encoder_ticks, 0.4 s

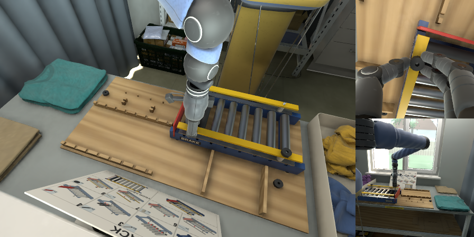R joints 95 39 -114 99 -70 2 -38, 758 -260 136, -5 -1 -100, -99 -11 5, 19, tips 0 -19 176, 15 21 178, -15 22 179. Torso joints 825. Base. Camera 1105 -225 653, -57 -14 -81, -24 97 0
3129,2497,746,3171,1246,2072,1617,19,0,-19,176,15,21,178,-15,22,179,825,0,0,2048

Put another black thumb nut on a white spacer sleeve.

3088,2524,808,3168,1225,2058,2106,3,0,-15,174,15,20,177,-15,16,177,827,0,0,2048
